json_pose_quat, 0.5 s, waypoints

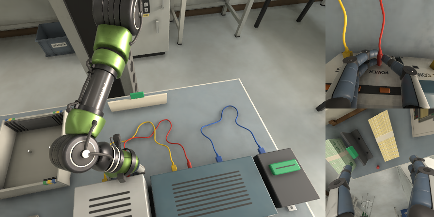R 569 -471 986, 0 0 -100, 100 0 0, 126, tips 0 -75 146, 12 74 147, -12 74 147. L 492 234 876, 6 2 -100, -25 97 0, 6, tips 0 11 144, 12 -12 146, -12 -12 146. Base. Camera 605 346 1456, -53 -4 -85, -7 100 0
{"right": {"position": [0.569, -0.471, 0.986], "rotation": [0.002, -0.707, -0.707, 0.000], "gripper": 0.126, "thumb": [0.000, -0.075, 0.146], "index": [0.012, 0.074, 0.147], "middle": [-0.012, 0.074, 0.147]}, "left": {"position": [0.492, 0.234, 0.876], "rotation": [0.031, -0.127, 0.991, 0.004], "gripper": 0.006, "thumb": [0.000, 0.011, 0.144], "index": [0.012, -0.012, 0.146], "middle": [-0.012, -0.012, 0.146]}, "base": [0.000, 0.000, 0.000]}

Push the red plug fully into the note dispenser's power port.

{"right": {"position": [0.568, -0.471, 0.987], "rotation": [0.001, -0.707, -0.707, 0.000]}, "left": {"position": [0.500, 0.237, 0.878], "rotation": [0.032, -0.128, 0.991, 0.004], "gripper": 0.000, "thumb": [0.000, -0.007, 0.135], "index": [0.012, 0.004, 0.140], "middle": [-0.012, 0.005, 0.139]}}
